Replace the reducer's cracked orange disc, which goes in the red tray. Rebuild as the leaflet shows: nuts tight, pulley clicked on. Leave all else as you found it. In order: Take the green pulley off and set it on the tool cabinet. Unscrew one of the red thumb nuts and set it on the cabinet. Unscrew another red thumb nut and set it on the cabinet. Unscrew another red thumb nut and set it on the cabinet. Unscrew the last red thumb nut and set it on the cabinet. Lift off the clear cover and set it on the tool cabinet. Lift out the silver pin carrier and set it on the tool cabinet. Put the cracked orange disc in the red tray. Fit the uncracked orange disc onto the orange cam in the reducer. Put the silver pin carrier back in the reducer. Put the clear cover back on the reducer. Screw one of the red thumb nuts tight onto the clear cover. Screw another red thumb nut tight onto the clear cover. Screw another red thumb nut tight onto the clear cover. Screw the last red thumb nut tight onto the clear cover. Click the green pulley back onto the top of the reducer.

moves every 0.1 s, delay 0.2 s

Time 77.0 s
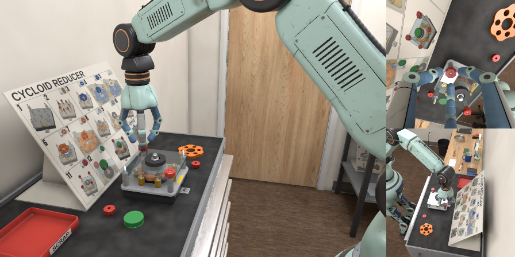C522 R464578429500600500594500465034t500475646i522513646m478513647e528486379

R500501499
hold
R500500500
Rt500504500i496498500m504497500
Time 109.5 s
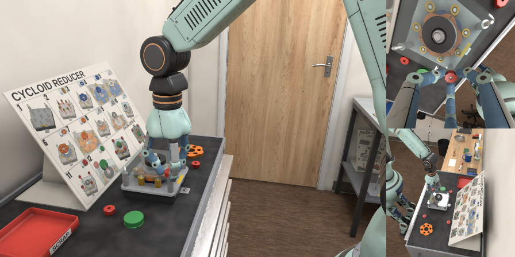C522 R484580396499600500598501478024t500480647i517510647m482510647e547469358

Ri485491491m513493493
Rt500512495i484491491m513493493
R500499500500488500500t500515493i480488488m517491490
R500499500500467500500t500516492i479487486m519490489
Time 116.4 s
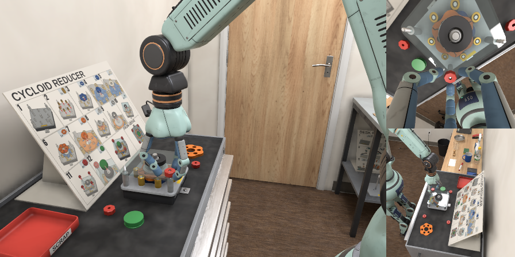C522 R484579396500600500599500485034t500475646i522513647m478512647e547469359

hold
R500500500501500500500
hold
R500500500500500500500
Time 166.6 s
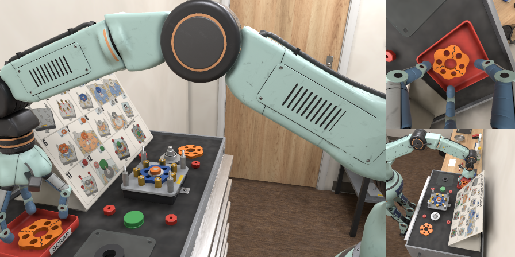C522 R419590372500600500401500483079t500449647i551530647m473516647e502507357

hold
R510496499500497500500t500502500i491495500m485509500
R523492498500495500500
R536488499500493501500
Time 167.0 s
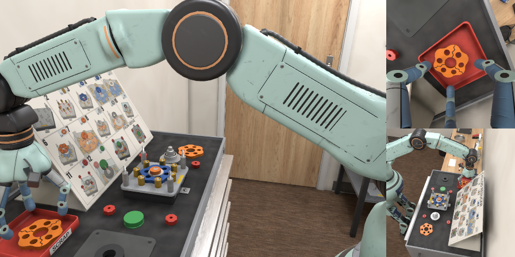C522 R421589372500600500402500480080t500450647i548528647m467519647e503505356

R546486501500491500500i497498500
R549485506500490499500
R549485511500490499500
R546486518499490499500
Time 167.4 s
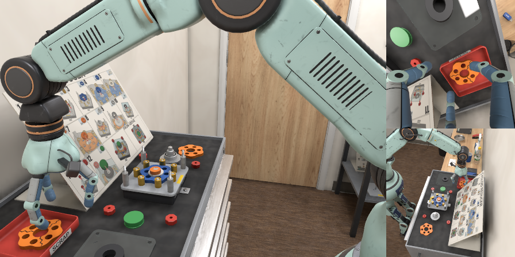C522 R441583373499600500406499467082t500451647i543525647m458524647e517487355

R544486524499489499500
R541486530500489499500
R538486534500490499500
R535487537500490499500
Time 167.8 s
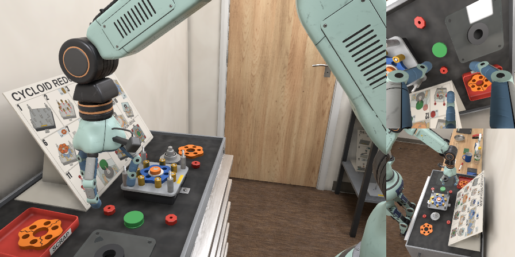C522 R460577384499600499412499453082t500451647i543525647m458524647e532476357

R532489539500490499500
R530494542500490499500
R528498545501489499500
R526500547501489499500
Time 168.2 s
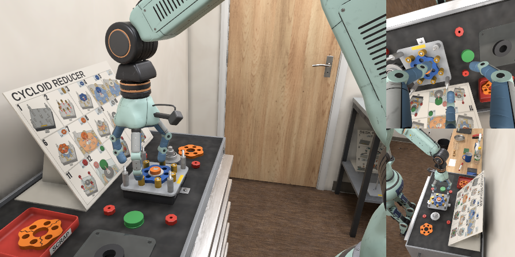C522 R472573399499600499419499441082t500451647i543525647m458524647e541472361

R523500547500490500500
R522500548500490500500
R520500548501489500500
R517501545501490500500
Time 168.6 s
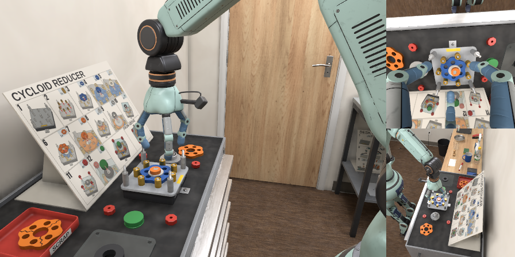C522 R484573422499600499431499428082t500451647i543525647m458524647e543473368

R515502541501491500500
R512506534501493499500
R509511528501494499500
R509519531500494500500
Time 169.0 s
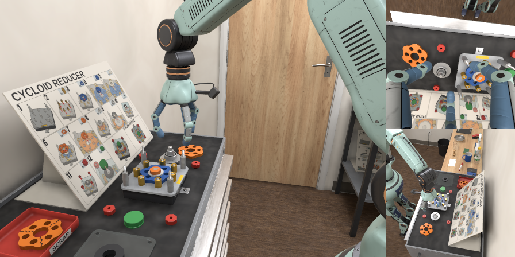C522 R489574437500600499440499420082t500451647i543525647m458524647e542477377

R510525537500493500500
R511528540501492500500
R511527538501492500500
R509522530501493500500
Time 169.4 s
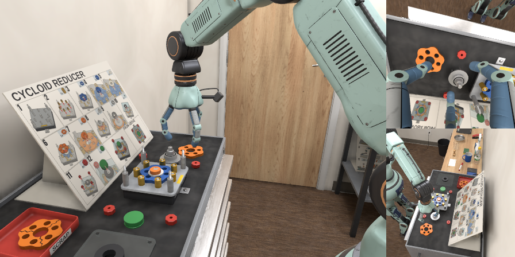C522 R494585454500600499450499413082t500451647i543525647m458524647e540485388

R506516521501495501500
R502508510
hold
hold
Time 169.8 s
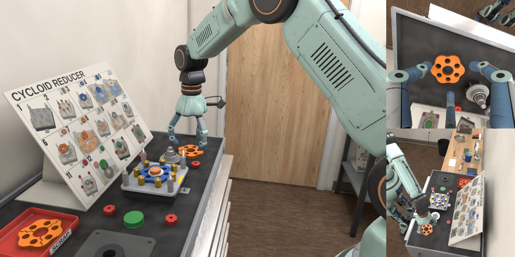C522 R497591462499600499455499411082t500451647i543525647m458524647e539491396

hold
hold
R499509502500500499500
R498518503
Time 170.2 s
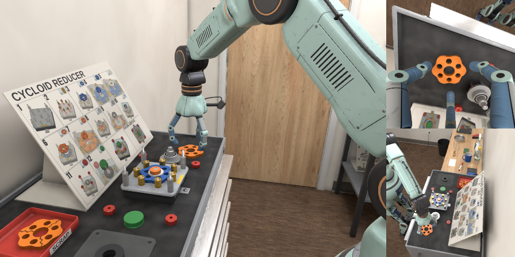C522 R496591462499600500455500411082t500451647i543525647m458524647e539491396

R498519502
R499513500
R500506500
hold
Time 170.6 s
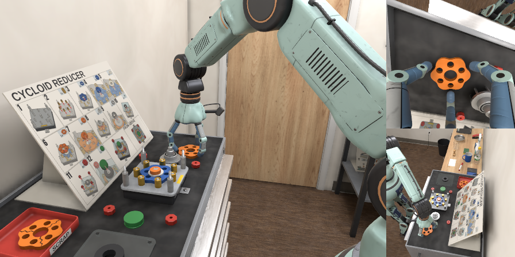C522 R496598462500600500455500411082t500451647i543525647m458524647e537494398

R500501500
hold
Rt500506500i495497500m505497500
Rt500512500i490494500m510494500
Rt500512500i490494500
Rt500509500i490494500m510494500
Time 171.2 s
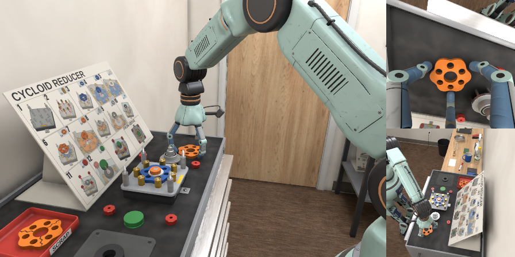C522 R496598462500600500455500411078t500454647i541524647m459524647e537494398

Rt500505499i494496499m506497499
Rt500514496i483490495m517490495
Rt500522492i473484489m527484490
Rt500524492i471483488m529483489
Ri472483489
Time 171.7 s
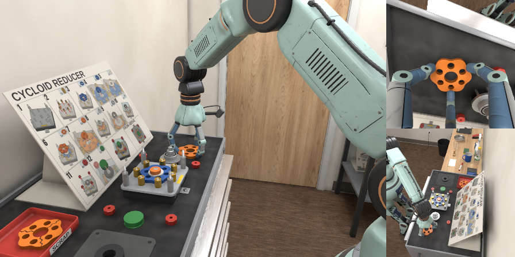C522 R496598462500600500455500411067t500460647i536521647m463522646e537494398

R501503500t500515495i478487491m522488492
R501500500t500516495i477487491m523487492
R500493499t500517494i476486490m524487491
R499483497
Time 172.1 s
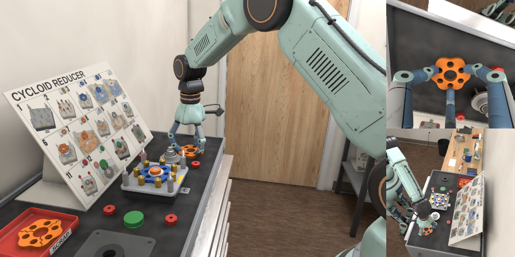C522 R496597462500600500455500411057t500465645i532518646m467519646e537494398

R495470490500502500500
R492462482500504500500
R488462473500505499500
R485466466500506499500
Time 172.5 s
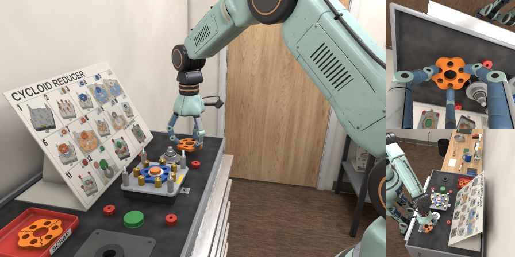C522 R493584457500600500452500412057t500465645i532518646m467519646e539488392

R483473461500507500500
R482480458499507500500
R481486456499507500500
R480491454499508500500
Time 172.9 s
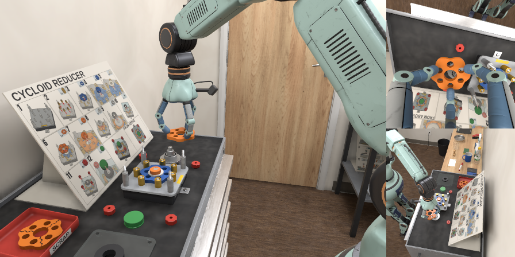C522 R487574442500600500444501417058t500465645i533518646m467519646e540480380

R480496454500508500500
R481501454500508500500
R483510459499507500500
R486518467499505500500
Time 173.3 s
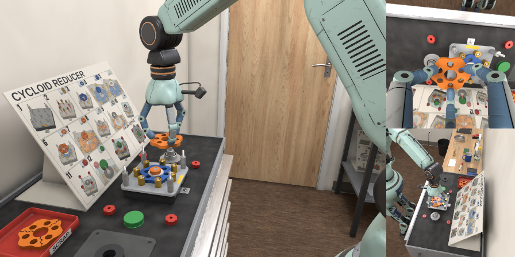C522 R477572419501600501433501425058t500465645i533518646m467519646e540475370

R491522480499503500500
R497519492
R500511498
R500504500
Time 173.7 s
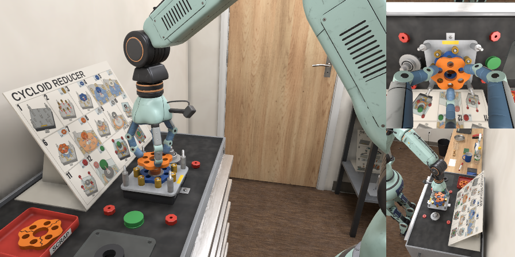C522 R474581412501600500431500428058t500465645i533519646m467519646e536476368

hold
hold
hold
R501504500
R501508499501501501500
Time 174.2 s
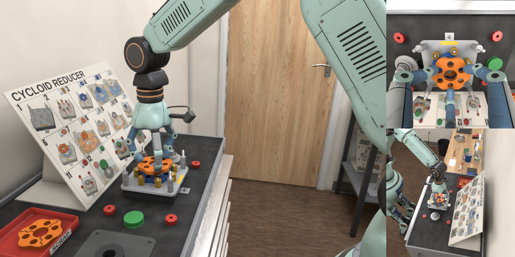C522 R474581412501600499431500428058t500465645i533519646m467519646e536477368

R500509499
R500507500
R500505501
hold
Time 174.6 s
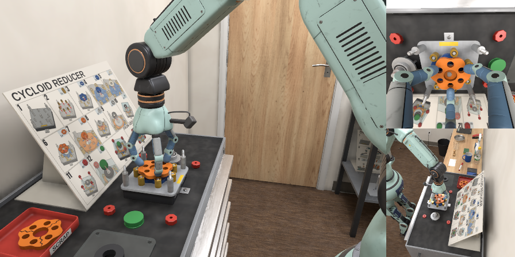C522 R474585412500600500430500429058t500465645i533519646m467519646e535477369

R500501500
hold
Rt500517495i476486491
Rt500510497i483490495m517491495
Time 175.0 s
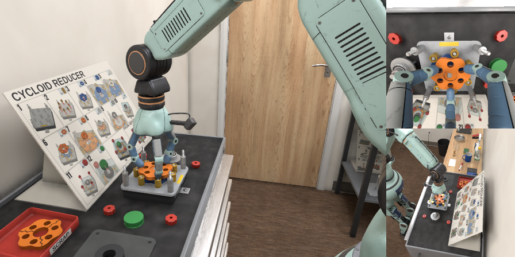C522 R474585412500600500430500429058t500465645i533519646m467519646e535477369

Rt500497500i497499499m503499499
Rt500488501i508505501m493505501
Rt500487501i510506501m491506501
Ri511507501m490506501
Ri510506501m491505501
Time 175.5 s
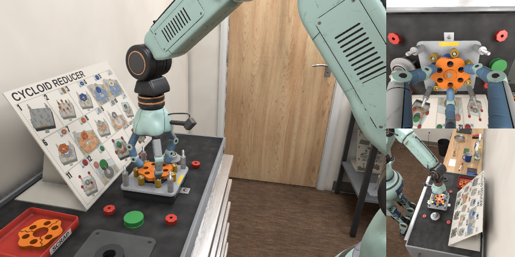C522 R474585412500600500430500429071t500454646i537521646m464520646e535477369

Ri508505501m491506501
R499501500m492505500
R500496500m494504500
R500489500
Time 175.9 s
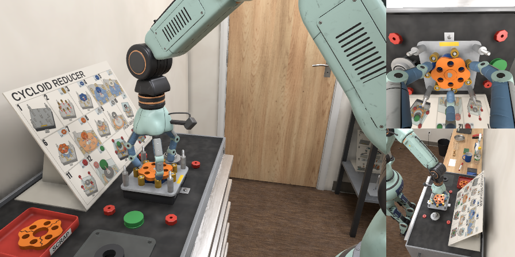C522 R474585412499600500430500429083t500452646i544525647m458525647e535477369

R500483500i498499499m501499500
R500483499i496498499m503498500
R499489500m504497500
R500496500i498498500m503498500
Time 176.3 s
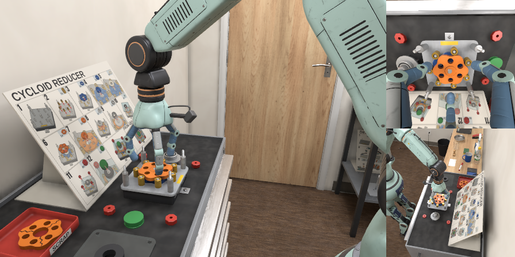C522 R474579412500600500430500429085t500452646i544526646m456526646e538476367

hold
R500500500
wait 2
R502496509t500512500i489494500m510494500
R504492520
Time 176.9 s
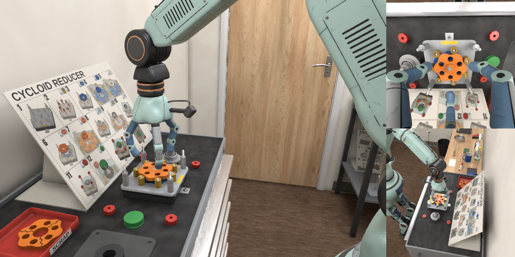C522 R474578412500600500430500429081t500452646i542524646m458524646e538475367

R507490530t500512500i489494500m510494500
R509490536t500512500i490494500m510494500
R508496535500501499500t500512500i490494500m510494500
R507504530t500505500i496498500m504498500
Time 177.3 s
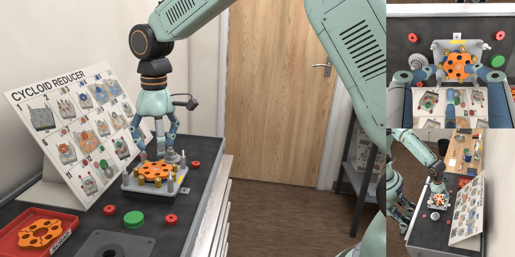C522 R477573423500600500430500429054t500466646i530517646m469518647e538477372

R507512529500501500500t500506498i492496497m508495497
R507516531t500503500i496498500m504498500
R506515526t500507498i491495497m509495497
R504512519t500513495i484491493m516491493
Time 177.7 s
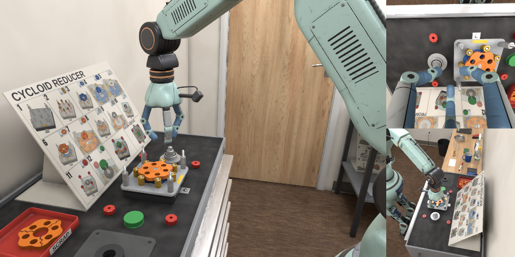C522 R480577437500600499429500429035t500475645i522513645m478513645e536482380

R502506509t500502499i497498499m503498499
Rt500507498i492495497m509495497
Rt500492504i510505505m491505505
Ri508505504m492505504
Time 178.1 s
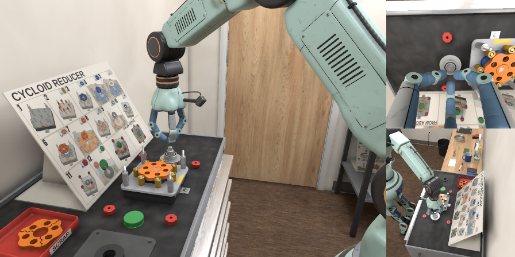C522 R481581442500600500429500429016t500482643i513507642m487508643e535484383

hold
hold
hold
R500510500500501500500
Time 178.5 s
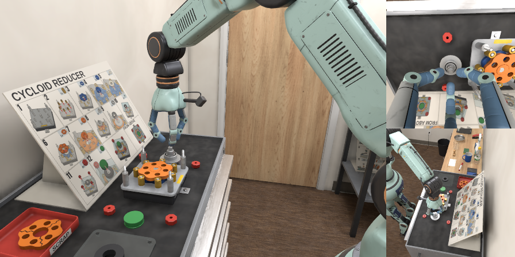C522 R481581442500600500429500430031t500476646i520512646m480512646e536484383

R500520499
R499521499
R500514500
R500507500
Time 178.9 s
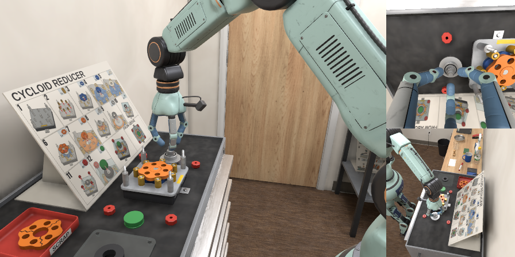C522 R481587442500600500428500430033t500476647i521512646m479512647e534486384

hold
R500500500
hold
Rt500506500i495497500m505497500
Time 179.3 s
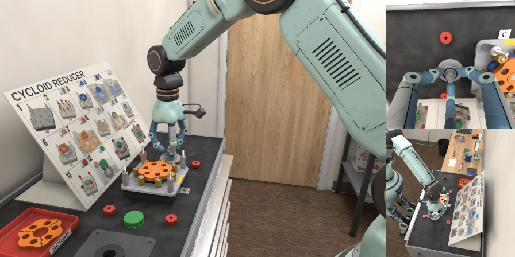C522 R481589442500600500428500430033t500476647i521512646m479512647e534486385

Rt500512500i490494500m510494500
Ri490494500m510494500
Rt500505498i493496497m507496497
Rt500511494i486492491m515491491
R500501500t500518489i477487483m523486483
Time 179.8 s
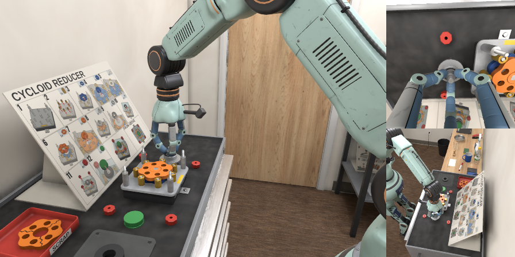C522 R481589442500600500428500430016t500484647i514508647m486508647e534486385

Rt500519489i476487483m524486483
R500499500i477487484m524487483
R500497500
R500496500
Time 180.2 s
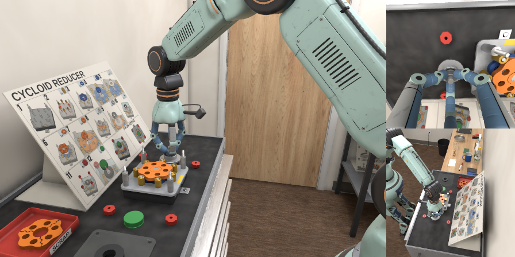C522 R481589442500600500428500430014t500486645i513507645m487507646e534486385

R500496500
R500497500
hold
hold
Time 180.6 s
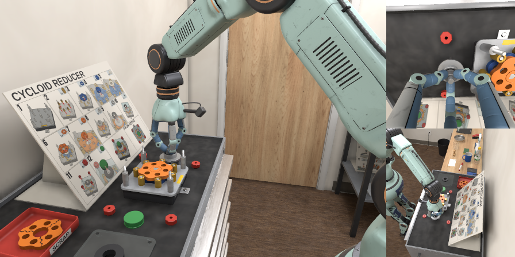C522 R481587442500600500428500430014t500486645i513507645m487507646e534486385

R500489498
R499478496
R498469492
R497467487
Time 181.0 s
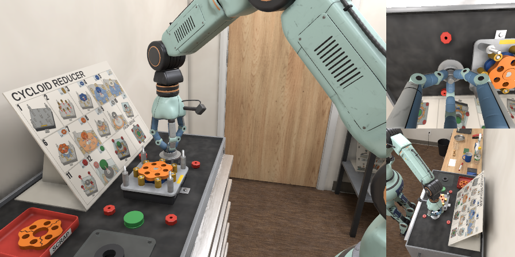C522 R481583441500600500428500430014t500486645i513507645m487507646e535484383

R495472478
R493480470500499500500
R491487462
R490492457500499500500
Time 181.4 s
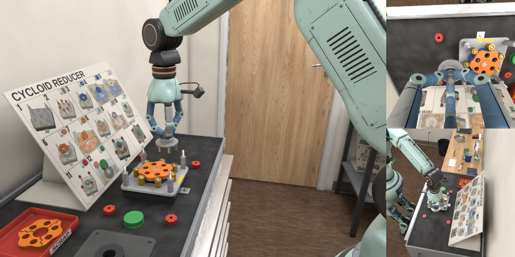C522 R478570430500600500429500430014t500486645i513507645m487507646e538478376

R491497460
R492502467499499500500
R495509479
R498512491
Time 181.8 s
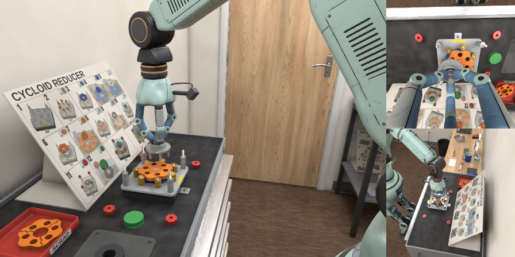C522 R475570415500600501430500429014t500486645i513507645m487507646e540474367

R499509497
hold
hold
hold
